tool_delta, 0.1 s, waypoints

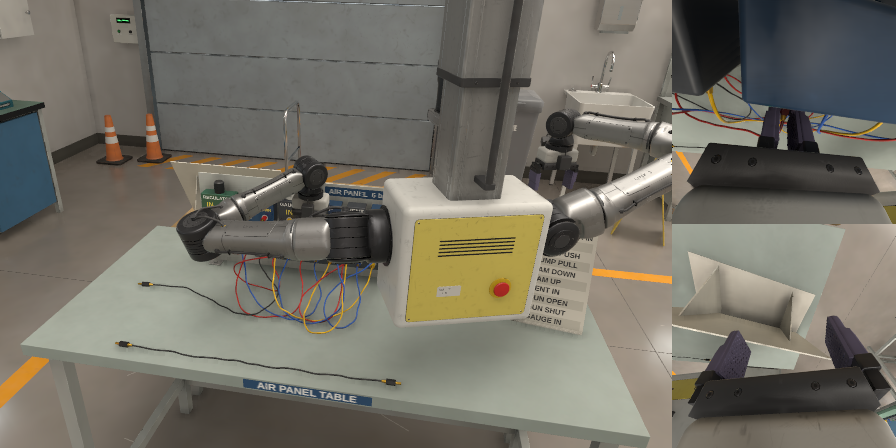R 620 500 1359, 0 100 0, 99 0 15, 94. L -54 632 1311, 2 99 10, 98 0 -17, 13. Base. Camera 828, 1 43 90, 100 -3 0

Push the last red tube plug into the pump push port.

L502499499501500499487 B500500500
